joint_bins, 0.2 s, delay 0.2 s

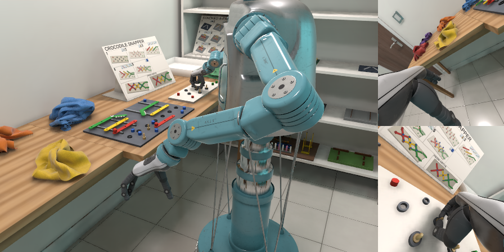R joints -43 37 38 111 24 -45 42, 263 -599 18, 8 -8 -99, 73 -67 11, 0, tips 18 35 106, 19 54 108, 6 45 66. L joints -40 74 8 124 23 -38 56, 348 400 28, 0 0 -100, -100 0 0, 96, tips 15 12 123, 21 -106 124, 4 -106 125. Torso joints 309. Base. Camera 185 1133 569, 6 -91 -41, -100 -7 0

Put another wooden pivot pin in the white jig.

128 128 128 128 128 128 128 31 128 123 129 128 133 128 128 128 130 128 128 128 128 128 128 128 255 128 128 128 128 128 128 128 128 128 128 128 128 128
